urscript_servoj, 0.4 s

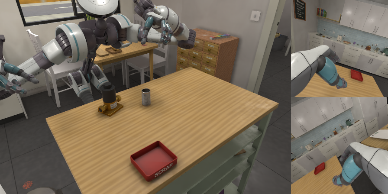R joints -3 53 78 130 85 -65 71, 497 -568 1096, 62 60 -50, 70 -71 3, 43, tips 22 14 153, 21 102 155, 8 55 93. L joints 118 34 -49 130 48 -93 111, 668 -37 1193, 34 -68 -65, -93 -33 -15, 82, tips 22 -11 156, 30 -110 157, 6 -116 154. Torso joints 291. Camera 1337 -715 1463, -63 58 -52, 69 72 -3
servoj([-0.0494, 0.9249, 1.3679, 2.2630, 1.4759, -1.1404, 1.2315]) # right
rq_move(162) # right
set_thumb([0.022, 0.014, 0.153]) # right
set_index([0.021, 0.102, 0.155]) # right
set_middle([0.008, 0.055, 0.093]) # right
servoj([2.0526, 0.5973, -0.8591, 2.2705, 0.8416, -1.6220, 1.9459]) # left
rq_move(80) # left
set_thumb([0.022, -0.011, 0.156]) # left
set_index([0.030, -0.110, 0.157]) # left
set_middle([0.006, -0.116, 0.154]) # left
set_torso([0.291])

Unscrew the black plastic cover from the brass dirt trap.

servoj([-0.0400, 0.9782, 1.2931, 2.2490, 1.5618, -1.1114, 1.1045]) # right
rq_move(181) # right
set_thumb([0.022, 0.018, 0.153]) # right
set_index([0.022, 0.096, 0.154]) # right
set_middle([0.008, 0.054, 0.093]) # right
servoj([2.1012, 0.5235, -0.9396, 2.2334, 0.9225, -1.5829, 1.7454]) # left
rq_move(28) # left
set_thumb([0.022, 0.006, 0.154]) # left
set_index([0.030, -0.121, 0.154]) # left
set_middle([0.006, -0.122, 0.154]) # left
